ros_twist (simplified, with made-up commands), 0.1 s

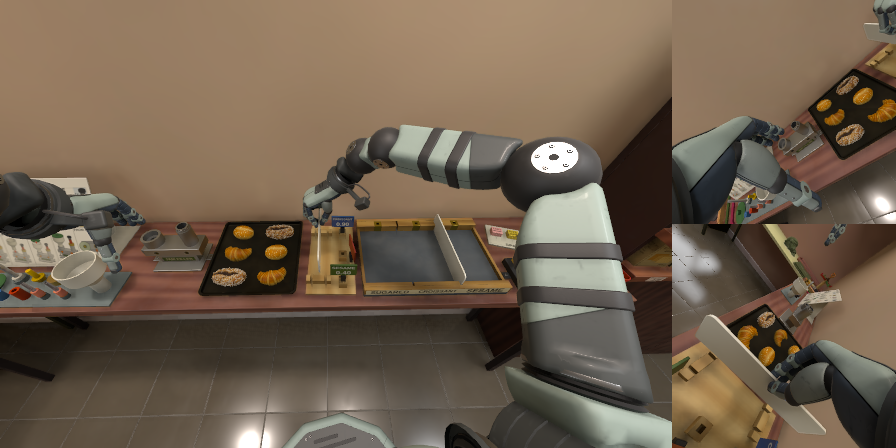R 562 -73 149, 1 0 -100, 24 97 0, 0, tips 13 32 104, 20 44 106, 5 45 105, -8 34 49. L 458 252 280, 0 1 -100, -100 0 0, 81, tips 13 10 103, 18 -89 104, 3 -89 105, -11 -90 102. Base. Camera 133 -17 581, 68 -16 -71, -23 -97 0

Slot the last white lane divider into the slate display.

right_twist: {linear: {x: 0.001, y: 0.002, z: 0.041}, angular: {x: 0.00, y: 0.00, z: 0.00}}
right_gripper: {position: 0.000}
right_thumb: {thumb_x: 0.000, thumb_y: 0.000, thumb_z: 0.000}
right_index: {index_x: 0.000, index_y: 0.000, index_z: 0.000}
right_middle: {middle_x: 0.000, middle_y: 0.000, middle_z: 0.000}
right_ring: {ring_x: 0.000, ring_y: 0.000, ring_z: 0.000}
left_twist: {linear: {x: 0.000, y: 0.000, z: 0.000}, angular: {x: 0.00, y: 0.00, z: 0.00}}
left_gripper: {position: 0.081}
left_thumb: {thumb_x: 0.000, thumb_y: 0.000, thumb_z: 0.000}
left_index: {index_x: 0.000, index_y: 0.000, index_z: 0.000}
left_middle: {middle_x: 0.000, middle_y: 0.000, middle_z: 0.000}
left_ring: {ring_x: 0.000, ring_y: 0.000, ring_z: 0.000}
cmd_vel: {linear: {x: 0.000, y: 0.000}, angular: {z: 0.00}}
